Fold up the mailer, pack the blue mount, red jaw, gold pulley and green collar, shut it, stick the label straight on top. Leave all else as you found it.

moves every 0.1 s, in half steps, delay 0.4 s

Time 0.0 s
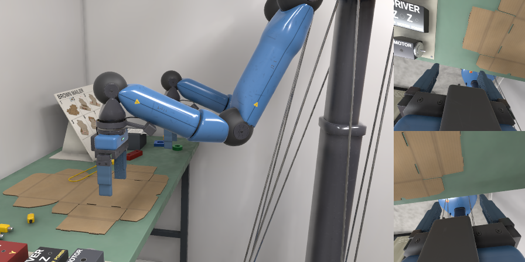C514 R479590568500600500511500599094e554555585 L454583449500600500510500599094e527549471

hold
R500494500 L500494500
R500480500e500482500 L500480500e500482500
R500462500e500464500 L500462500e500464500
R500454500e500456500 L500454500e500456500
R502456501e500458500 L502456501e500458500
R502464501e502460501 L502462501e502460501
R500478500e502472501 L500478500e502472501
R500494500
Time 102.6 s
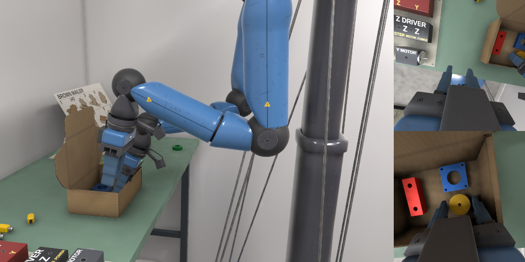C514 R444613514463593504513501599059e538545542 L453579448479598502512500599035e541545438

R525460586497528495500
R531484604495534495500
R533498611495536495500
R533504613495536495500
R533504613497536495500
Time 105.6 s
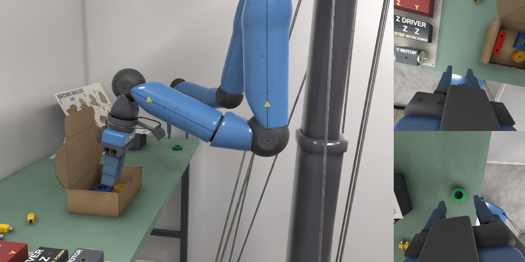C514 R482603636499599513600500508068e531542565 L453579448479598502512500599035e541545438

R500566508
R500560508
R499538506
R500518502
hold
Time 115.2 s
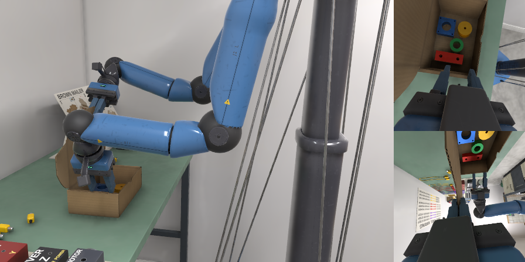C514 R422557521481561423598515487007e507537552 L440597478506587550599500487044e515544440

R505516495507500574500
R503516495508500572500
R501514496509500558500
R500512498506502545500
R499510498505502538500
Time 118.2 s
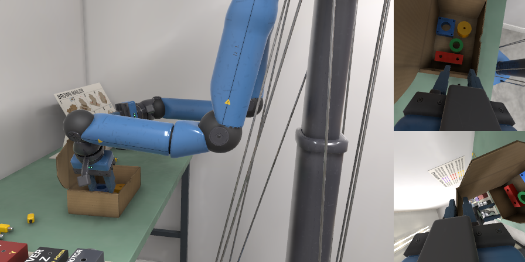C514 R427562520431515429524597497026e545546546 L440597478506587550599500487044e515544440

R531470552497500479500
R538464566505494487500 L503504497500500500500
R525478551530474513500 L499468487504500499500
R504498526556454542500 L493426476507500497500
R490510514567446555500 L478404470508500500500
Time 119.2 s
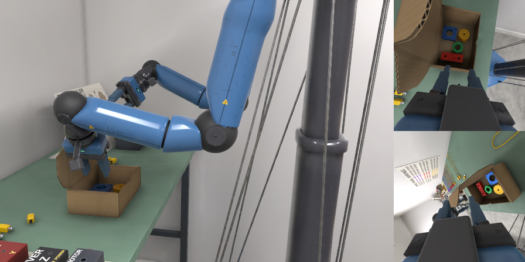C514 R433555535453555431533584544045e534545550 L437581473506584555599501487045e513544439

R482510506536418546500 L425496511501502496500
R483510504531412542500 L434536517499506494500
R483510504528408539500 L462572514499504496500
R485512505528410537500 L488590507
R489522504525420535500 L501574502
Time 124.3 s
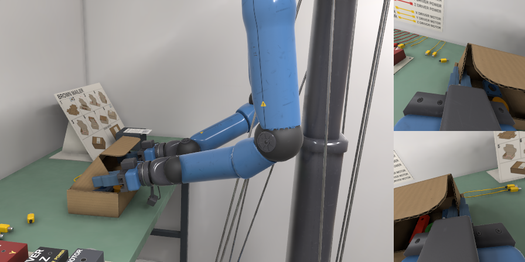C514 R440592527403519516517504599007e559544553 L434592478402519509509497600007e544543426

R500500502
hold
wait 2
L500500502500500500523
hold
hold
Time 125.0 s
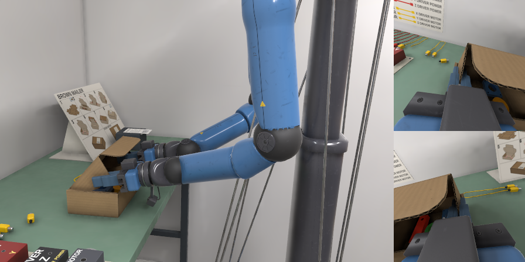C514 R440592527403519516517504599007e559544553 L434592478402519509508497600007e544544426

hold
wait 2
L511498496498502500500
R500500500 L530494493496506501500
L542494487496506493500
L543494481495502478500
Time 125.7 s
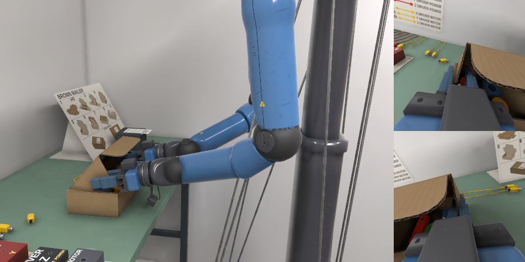C514 R440592527403519516517504599007e559544553 L434592479402519509508497600030e544544426

L542496479495502470500
L542498479496502466500
L530498476496502464500
L510496476496502464500
L498494475498500467500
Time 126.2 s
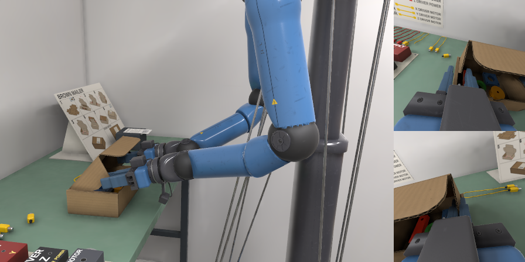C514 R440592527403519516517504599007e559544553 L443590475405530511511500599030e550541419

L495494476500500467500
L495494478500502465500
L495494478500502465500
L492494480505502462500
L484492482510500457500
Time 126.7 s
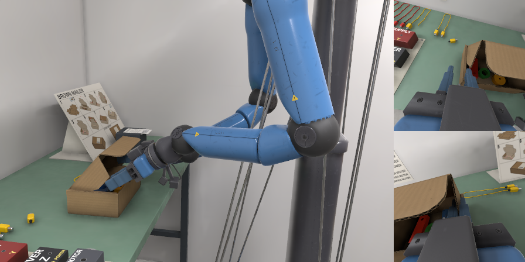C514 R440591527403519516517504599007e559544553 L447589468420559511512499599030e559538418

L477490482514498456500
L477490484515496454500
L470494495527484449522
L456500514544462443500
L444504528554446437500
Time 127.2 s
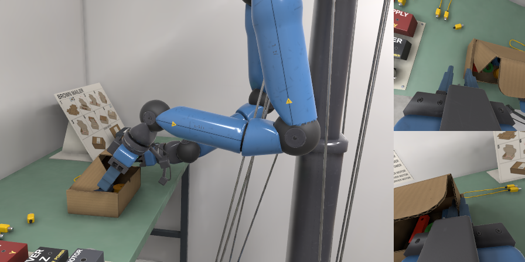C514 R440591527403519516517504599007e559544553 L444587463446583515511489599030e555542431

L440506535556442435500
L445510540551446442500
L456520549542456452500
L472530551528470468500
L489534545513486487500
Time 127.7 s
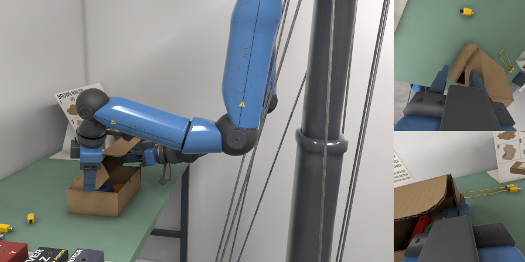C514 R440591527403519516517504599007e559544553 L433587466485591540468458585052e524545439

L503532531
L505524514
L501516502
L502516500
L502514499
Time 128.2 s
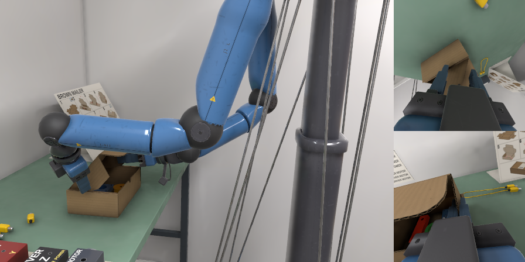C514 R440591527403519516517504599007e559544553 L425593478498579561432454557052e505542439

L502514499
hold
hold
R498500500500500500523
hold
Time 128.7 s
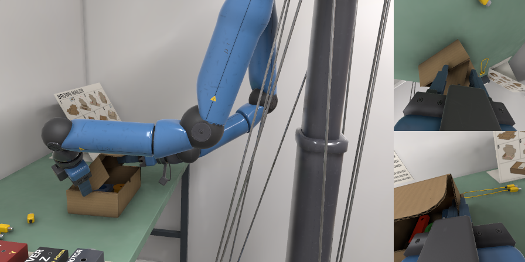C514 R440592527403519516517504599007e559544553 L425595479497578562432453557052e506542440

hold
hold
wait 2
R510498500502498499500
R529494499504496499500
R543494500504496493500
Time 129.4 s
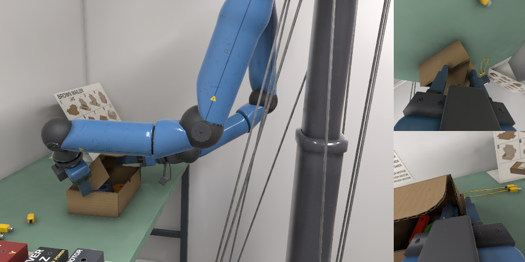C514 R440592527403519516517504599030e559544553 L425595479498578562432453557052e505542440

R544496506501496480500
R542498512499498471500
R542498512497498469500
R532498512497498469500
R514498518495498468500
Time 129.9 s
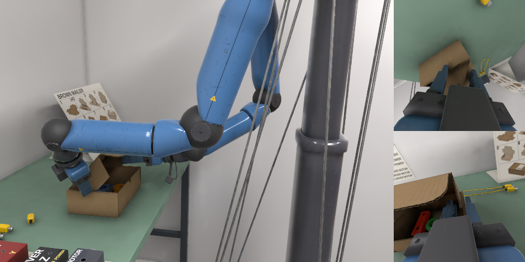C514 R446590527403521514515501599030e563543557 L425595479498578562432453557052e505542440

R503498521495500468500
R501496521495500470500
R501496521493498468500
R501494521493498468500
R497492520492498465500
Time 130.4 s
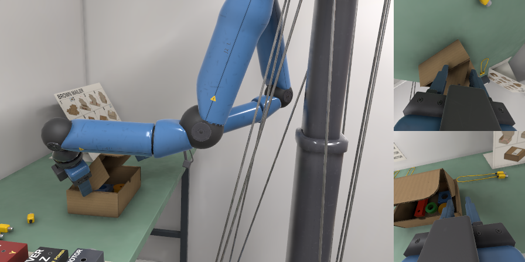C514 R455590531413548511513501599030e574540561 L425595479498578562432453557052e505542440

R493490521486498462500
R489486522481496459500
R487484522480496456500
R487474511470514460534
R489460493459544464500
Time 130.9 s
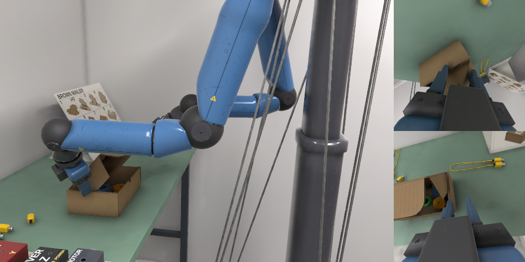C514 R456588537431572506513504599030e574541552 L425595479498578562432453557052e505542440

R489448477451566466500
R489444469448574467500
R489446458453574466500
R486454447457572463500
R481468432468568460500
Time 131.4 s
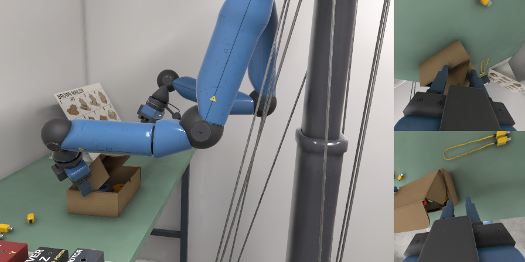C514 R454581540460591489529524592030e554545545 L425595479498578562432453557052e505542440

R479486415480562454500
R478494402485556451500
R478496400487554452500
R478500400489546458500
R481510399492532471500
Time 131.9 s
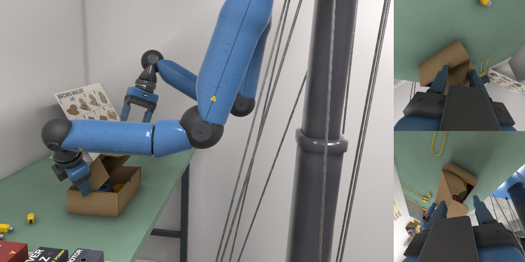C514 R450568527477593471587533537064e536545545 L425595479498579562432453557052e505542440

R488512421495518485500
R494506464
hold
hold
R498502501
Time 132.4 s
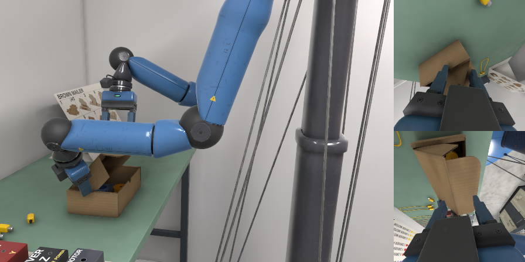C514 R444568500500594466600497492064e517540538 L425595479498578562432453557052e505542440

hold
R496502499
R496504499
hold
hold
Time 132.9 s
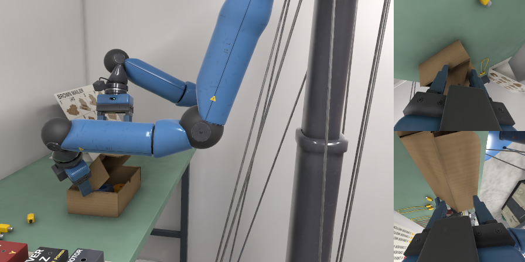C514 R444568496501594465599495489064e515540537 L425595479498579562432453557052e505542440

hold
R500528500
R502556500501502504500
R509556498502508517500
R513540497503512530500
R515534497504512536500
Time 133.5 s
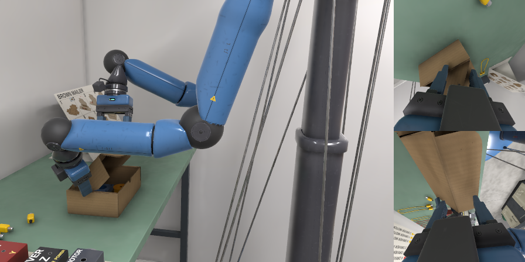C514 R444569496501594465599495489064e515540537 L425595479498578562432453557052e505542440

R511532498504512534500
R500526500502508525500
R487520501501506515500
R481518502
R479516501500500498500
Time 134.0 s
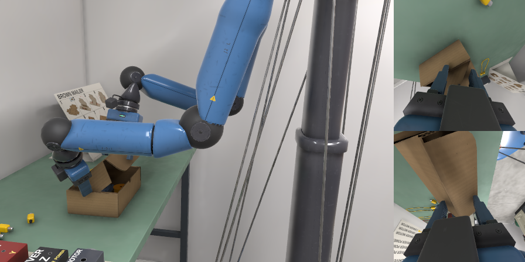C514 R446581495481593468597514482064e531544540 L425596479498579561432454557050e505542440

R477516501499498494500
R477516501499498494500
R487520501501502504500
R496524501502506519500
R504524501504508526500
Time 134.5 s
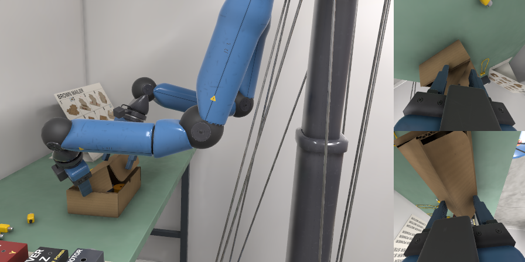C514 R445586496469590470594525478064e536545542 L425596479498579561432454557050e505542440

R506520499504510526500
R504514499502508517500
hold
hold
R498502500
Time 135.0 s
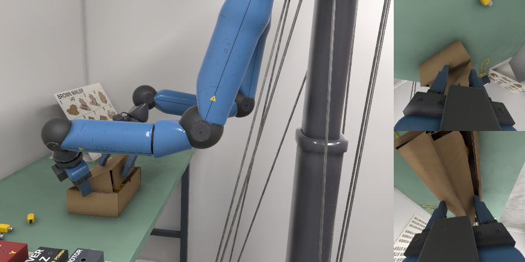C514 R443591496460588473591534476065e539545543 L425596479498579561432454557050e505542440

R500502498499498498511
R511502496497496487500
R524504495497492477500
R528510496498490475500
R524516495497492477500
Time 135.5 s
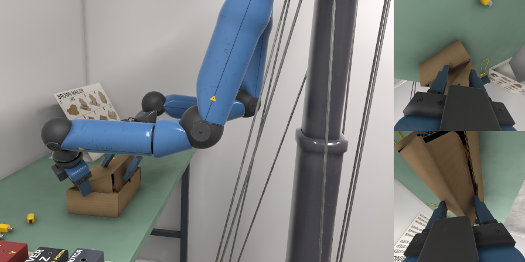C514 R443592496453585475587541474065e543546544 L425596479498579561432454557050e505542440

R526528496499494479500
R517526496499496487500
R513526499
R508526500499500496500
R504518499
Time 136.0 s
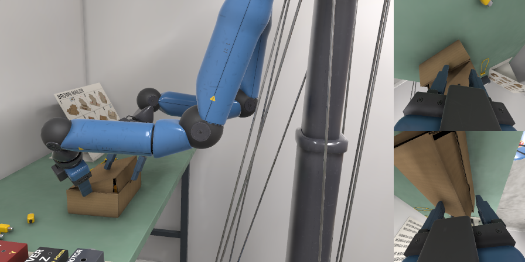C514 R448594495469590470594526479077e540545543 L425596479498579561432454557051e505542440

hold
hold
hold
R504466519512470503514 L507474477478522515539
R508436543523440507500 L517442453458546529500
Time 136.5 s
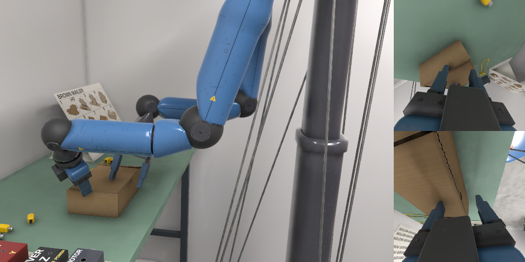C514 R451600495474592469596520480076e540545543 L425596479498579561432454557051e505542440

R511438566529432509500 L539442437453554532500
R519460585529432509500 L567460427453552532500
R523472596529432509500 L578470424453552532500
R522476598529432509500 L580472424452552530500
R520478597529432509500 L578472424452550528500
R518478599529434509500 L570474430457546527500
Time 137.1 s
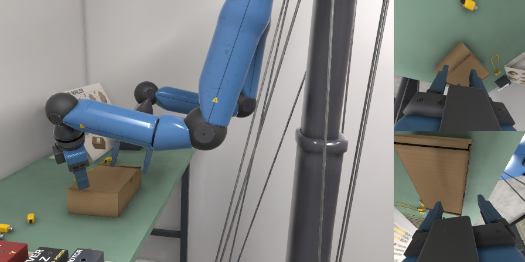C514 R453590503480595475596524517090e540545544 L429587470498591542457461582058e509543440

R516478598529434509500 L544484455474530516500
R516480596529434509500 L516494483488512505500
R514482588527440508500
R511484577523450507500
R506486553515464506500
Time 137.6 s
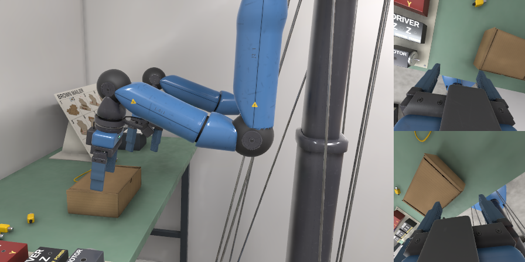C514 R459584529484598489563519575090e546546546 L449579450481598506508495600090e535545438

R505492532510480502500
R503496515506490501500
R501498506504496501500
hold
hold
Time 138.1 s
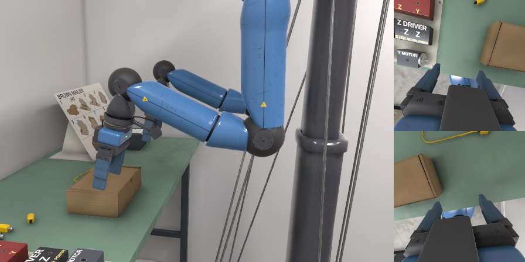C514 R463579550480598500517503598090e551545545 L451579448479598502513500599090e539545438

hold
hold
R502498500
R504496501
hold
hold
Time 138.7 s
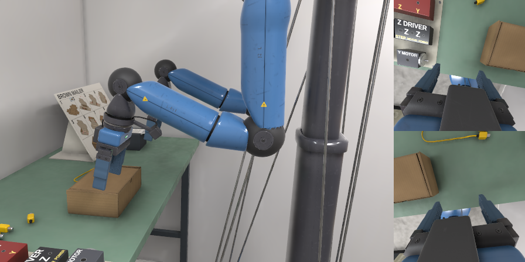C514 R464579552479598502513500599090e552545545 L451579448479598502513501599090e539545438

hold
R498502545487520511460
R495504591474542523460
R495502610469550526460
R495502610469550526500
R494502612471550526465
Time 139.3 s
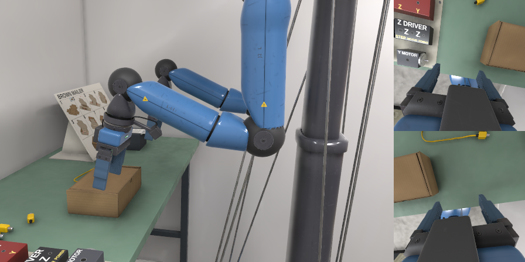C514 R464578552479598502513500599090e552545545 L451579448479598502513500599090e539545438

R492502613472550524500
R492502613470550524500
R494500614471550526500
R496500614471550526500
R495500616470550524500
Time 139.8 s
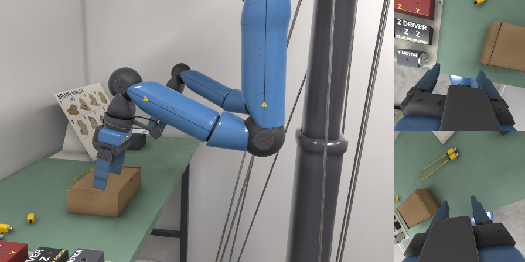C514 R463579580456589491549533581050e552545541 L451579448479598502513500599090e539545438

R495500618470550524500
R495502616471550526500
R494510614471552526500
R492522605472548522500
R490546568482530514500
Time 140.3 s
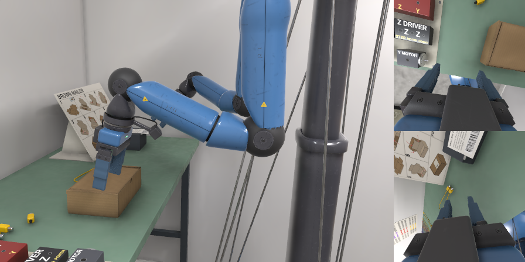C514 R462580611432573493566565538040e544546548 L451579448479598502513500599090e539545438

R489564528
R490556506
R494534501
R496516499
hold
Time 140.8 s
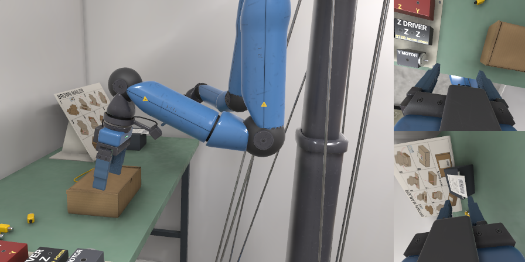C514 R460585639418557508557582494040e539544561 L451579448479598502513500599090e539545438

hold
R500500500
hold
hold
hold
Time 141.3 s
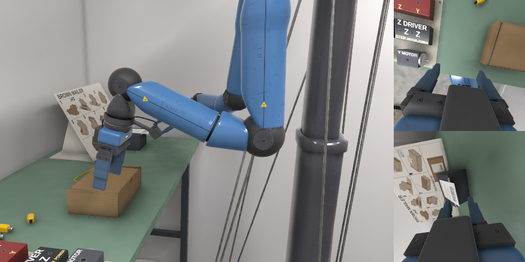C514 R459594640418557509557582493040e538544563 L451579448479598502513500599090e539545438

R485510505
R471520508
R466514506
R466502504
R469496503
R470494503
R484496500
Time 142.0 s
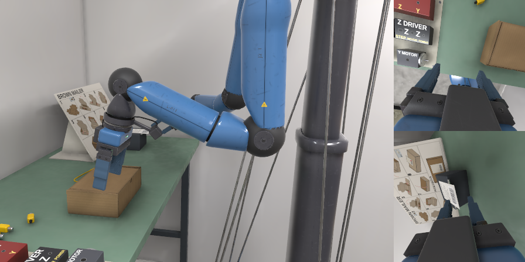C514 R455596641418557509557582493040e536543566 L451579448479598502513500599090e539545438

R496498499
R500498500
R500498500500500500491
hold
R500500500
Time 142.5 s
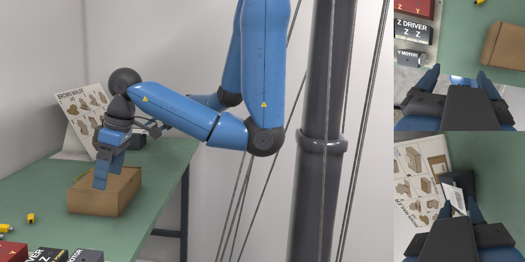C514 R448596642418557509557582493040e533542569 L451579448479598502513501599090e539545438

hold
R500500500500500500491
R500500500500500500492
R500498500500500500491
hold
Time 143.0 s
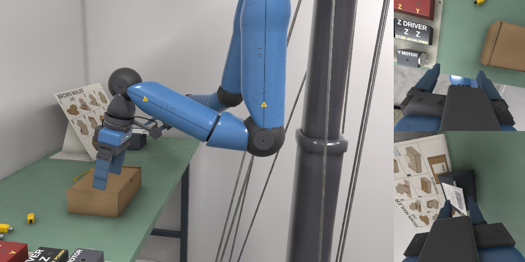C514 R448596642418557509557582493035e533542569 L451579448479598502513501599090e539545438

R500500500500500500492
hold
R500500500500500500497
hold
R502500500500500500497
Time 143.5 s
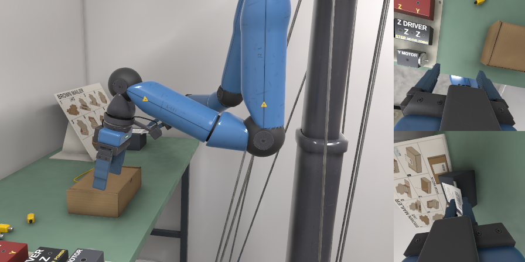C514 R447596642418557509557582493017e533542569 L451579448479598502513501599090e539545438

hold
R504508499
hold
hold
R504492499 L493500513500508498460
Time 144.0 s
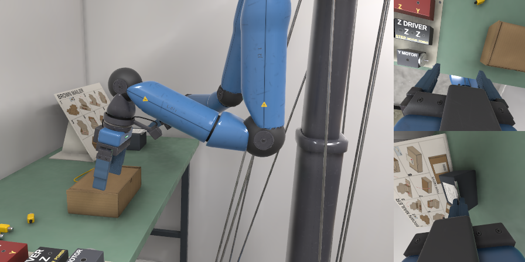C514 R447595642418556509556583494002e533541569 L451579448479598502513500599090e539545438

R504472499 L487500522499516498460
R506458499 L484500525497518497460
R504448499 L486500523497518497460
R501428496 L486500523499518498460
R499412487 L484500523499518498460
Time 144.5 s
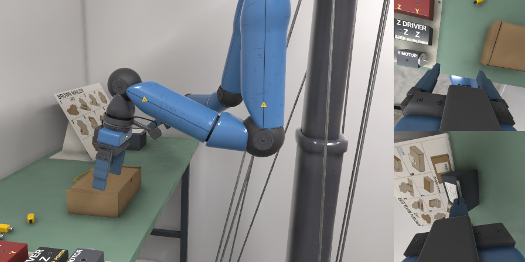C514 R447594642417556509555583494000e533542569 L450579449480598503515500599090e538545438

R498428456 L484502523499518496460
R496460421 L484502523499518496460
R494484402 L484502523499518498473
R496494394 L484500523499518498500
R496498394 L486500523499518498500
